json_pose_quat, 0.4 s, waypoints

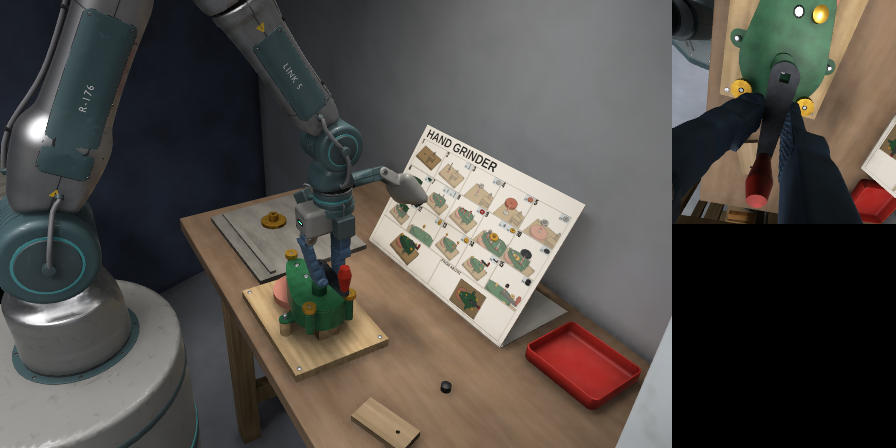R 402 -189 159, 1 -3 -100, 92 -38 2, 20. Base. Camera -213 -674 759, 66 52 -54, 62 -78 1
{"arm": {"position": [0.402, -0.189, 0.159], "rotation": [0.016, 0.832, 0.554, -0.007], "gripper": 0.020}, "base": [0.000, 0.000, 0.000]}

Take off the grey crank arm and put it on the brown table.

{"arm": {"position": [0.413, -0.263, 0.143], "rotation": [-0.008, 0.838, 0.545, 0.028], "gripper": 0.010}}
